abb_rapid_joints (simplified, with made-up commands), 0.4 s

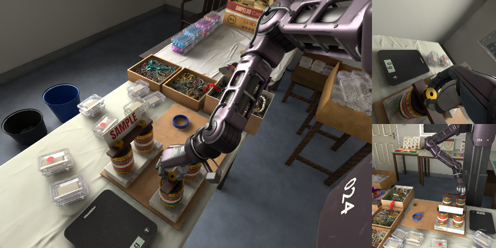R joints 60 54 -122 120 -7 -50 95, 351 -147 178, 0 0 -100, 93 36 0, 20, tips 12 23 104, 20 55 106, 4 56 106, -8 36 47, -18 35 43. Torso joints 881. Base. Camera 222 107 693, 26 -63 -73, -89 -46 8
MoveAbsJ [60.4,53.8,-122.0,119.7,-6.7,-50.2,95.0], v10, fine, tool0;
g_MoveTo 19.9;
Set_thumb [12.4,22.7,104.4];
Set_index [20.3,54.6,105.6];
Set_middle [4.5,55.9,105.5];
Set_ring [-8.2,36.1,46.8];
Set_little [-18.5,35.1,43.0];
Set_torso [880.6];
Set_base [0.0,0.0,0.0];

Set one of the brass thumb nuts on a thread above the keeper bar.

MoveAbsJ [55.7,51.1,-117.8,121.5,-4.9,-65.1,104.6], v50, fine, tool0;
g_MoveTo 5.0;
Set_thumb [14.6,36.7,100.3];
Set_index [18.8,46.8,103.4];
Set_middle [5.0,49.3,103.0];
Set_ring [-8.3,35.9,46.8];
Set_little [-18.0,34.4,43.2];
Set_base [0.2,0.0,0.0];
